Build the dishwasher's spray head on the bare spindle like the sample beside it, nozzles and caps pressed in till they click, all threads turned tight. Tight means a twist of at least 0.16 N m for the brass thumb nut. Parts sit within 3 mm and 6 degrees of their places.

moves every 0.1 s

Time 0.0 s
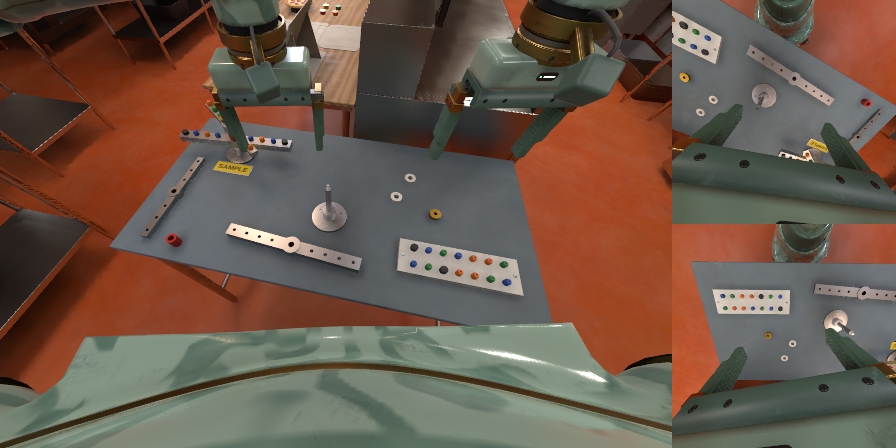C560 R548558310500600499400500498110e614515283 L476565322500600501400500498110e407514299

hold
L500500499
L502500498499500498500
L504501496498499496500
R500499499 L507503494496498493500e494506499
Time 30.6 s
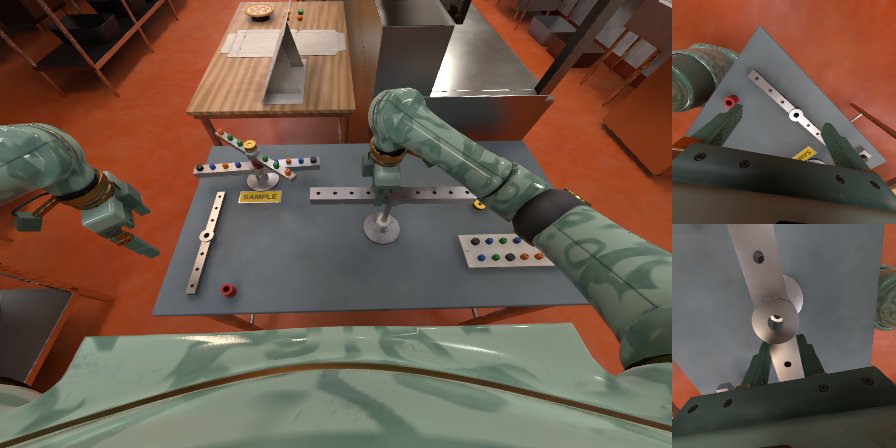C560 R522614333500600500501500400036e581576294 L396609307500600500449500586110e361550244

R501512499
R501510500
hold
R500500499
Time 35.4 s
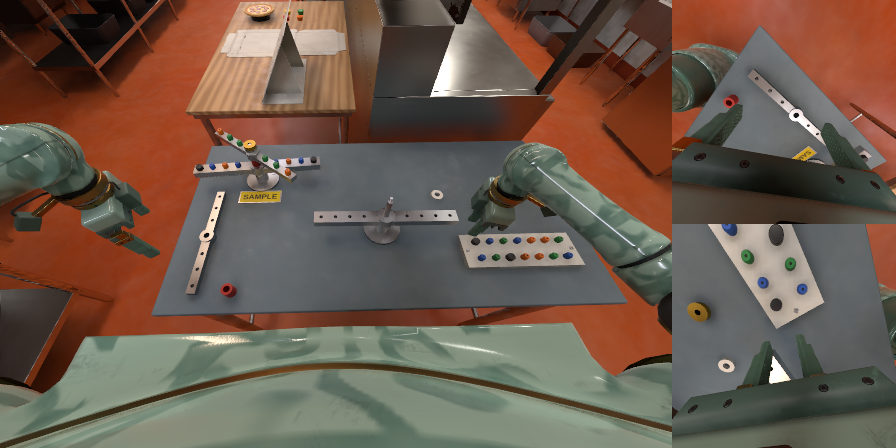C560 R588633321499600500472499404034e618577256 L396609307500600500449500586110e361549244

R537525494501505499500
R525521495
R513515497500502500500
R504508499
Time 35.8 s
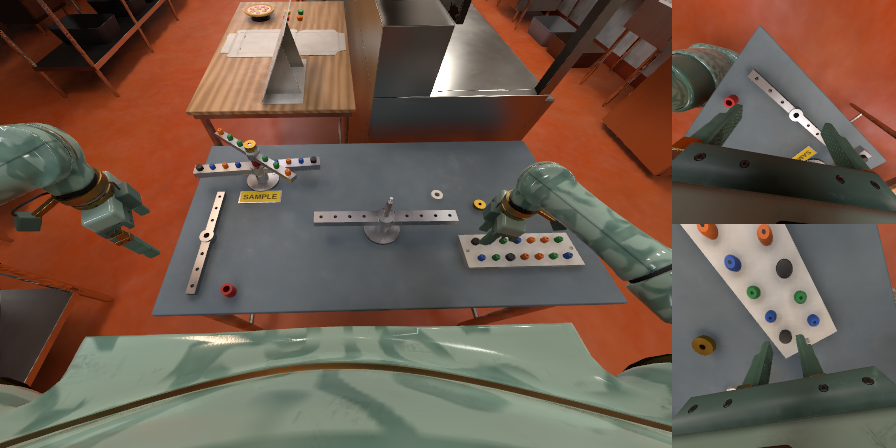C560 R598641320500600500467500406034e620577251 L396609307500600500449499586110e361549244

hold
R500500500
hold
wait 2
R498504500
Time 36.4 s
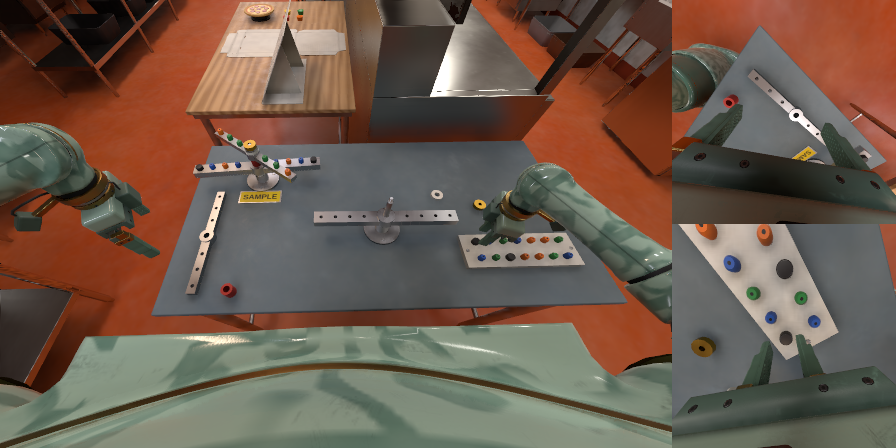C560 R598642320500600500467500406034e620578251 L396609307500600500449500586110e361550244

R496509499
R497512499
R499513500
R499512500
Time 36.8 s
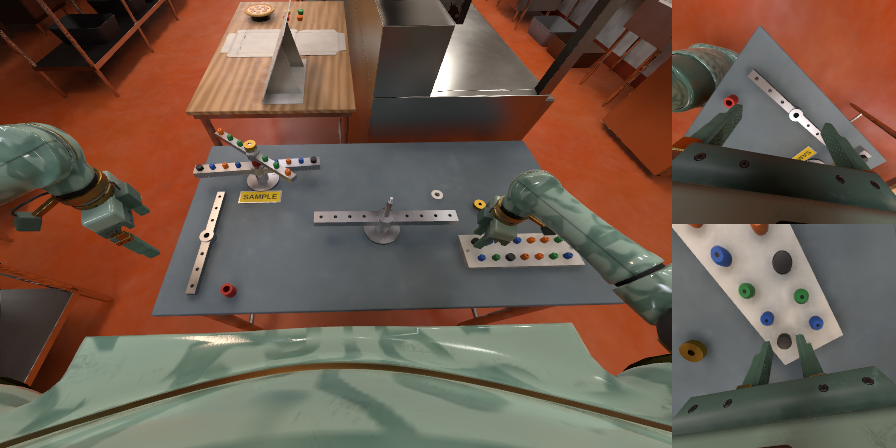C560 R597647320500600500467500406034e618580251 L396609307500600500449500586110e361549244

R500509499
R500505499
hold
hold
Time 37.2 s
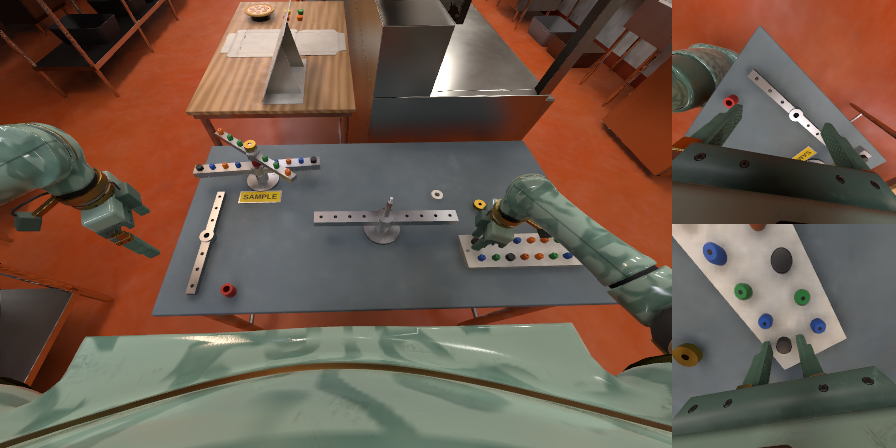C560 R597649319500600500467500406034e617581251 L396609307500600500449499586110e361549244

R500499500500500500466
hold
hold
hold
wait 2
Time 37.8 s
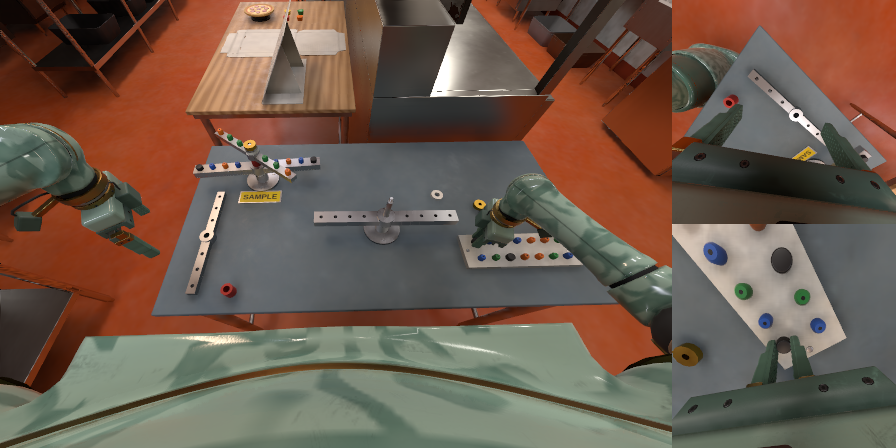C560 R597649320500600500467500406019e617581251 L396609307500600500449500586110e361549244

R500490500
R497480499
R482476495
R465477491500500499500e499500503
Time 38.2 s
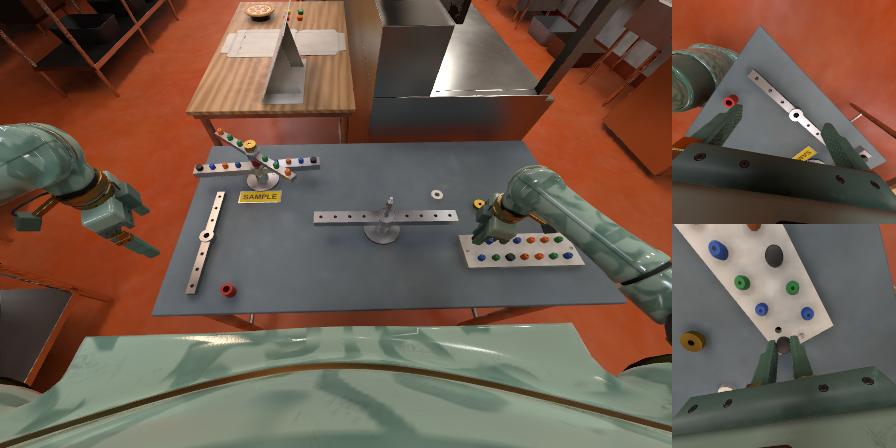C560 R592641318500600500467500406019e619579251 L396609307500600500449499586110e361549244

R454482490
R449487491
R447491493
R448493494
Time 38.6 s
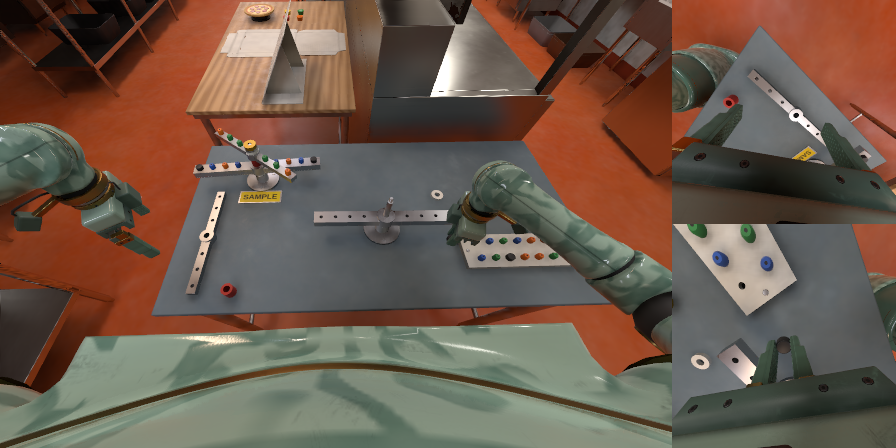C560 R570636315501600500467501406019e615582256 L396609307500600500449500586110e361549244

R447494496500500500500
R446494498e470515524
R447494500e467513526
R447494502500500500500e465510527
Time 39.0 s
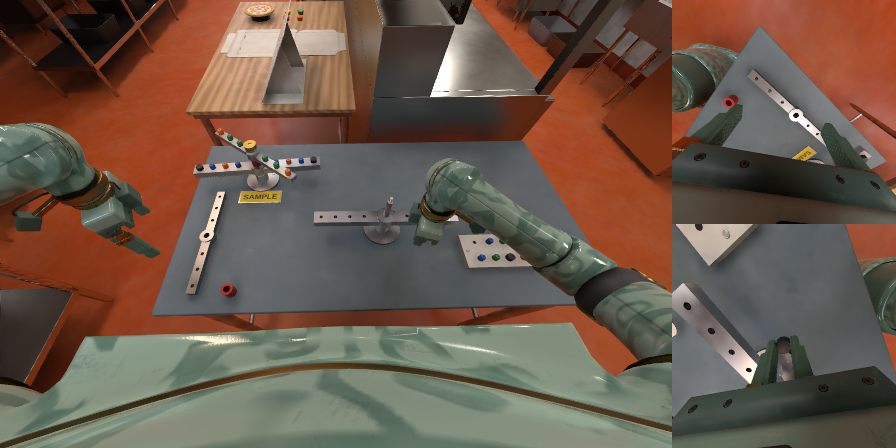C560 R547633314502600500467501405019e603588266 L396609307500600500449499586110e362550244

R447495505e461508529
R448496507500500500500e459505528
R447496509500500500500e457503527
R448495511500500500500e455500525
